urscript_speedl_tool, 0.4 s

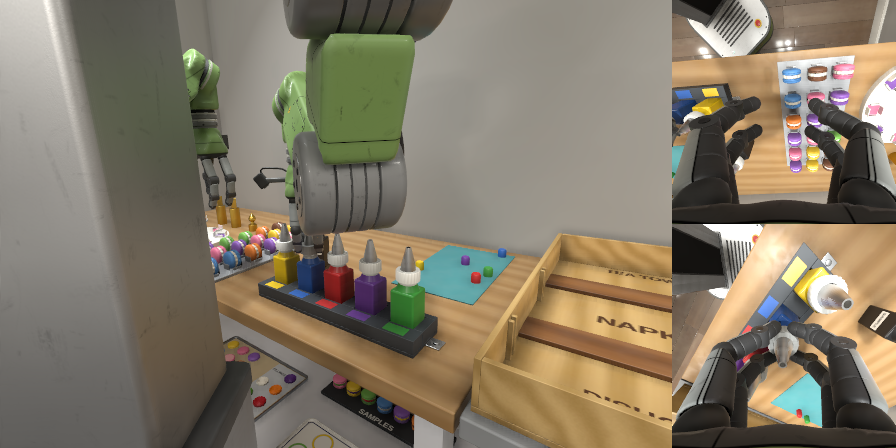R -58 195 612, 0 100 0, -1 0 100, 6, tips 20 -10 145, 18 12 145, -18 13 146, -18 -13 146. L -274 124 743, 0 100 0, -70 0 72, 52, tips 19 34 146, 18 -34 146, -18 -34 146, -18 34 146. Base. Camera 1170, -1 25 97, 100 4 0

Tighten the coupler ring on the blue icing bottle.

speedl(in_tool([0.002, 0.002, 0.001, 0.00, 0.01, 1.59]), a=5) # right
rq_move(255) # right
set_thumb([0.000, 0.000, 0.000]) # right
set_index([0.000, 0.000, 0.000]) # right
set_middle([0.000, 0.000, 0.000]) # right
set_ring([0.000, 0.000, 0.000]) # right
speedl(in_tool([0.000, 0.000, 0.000, 0.00, 0.00, 0.00]), a=5) # left
rq_move(147) # left
set_thumb([0.000, 0.000, 0.000]) # left
set_index([0.000, 0.000, 0.000]) # left
set_middle([0.000, 0.000, 0.000]) # left
set_ring([0.000, 0.000, 0.000]) # left
set_base([0.000, 0.000, 0.000])
